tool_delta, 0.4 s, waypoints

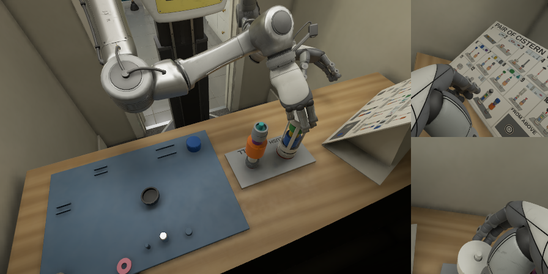R 242 419 387, 39 92 4, 6 2 -100, 50, tips 13 16 134, 26 81 135, 7 83 135, -11 46 60. L 376 467 603, 23 46 -86, -97 0 -26, 104, tips 9 10 133, 25 -112 135, 6 -113 135, -11 -113 131. Base. Camera 600, -3 79 61, 100 3 0

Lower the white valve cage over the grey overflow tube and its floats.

R499500502499501499485t502519497i498490498m500491497r500500500 L500500500500500500500i500500500m500500500 B500500500
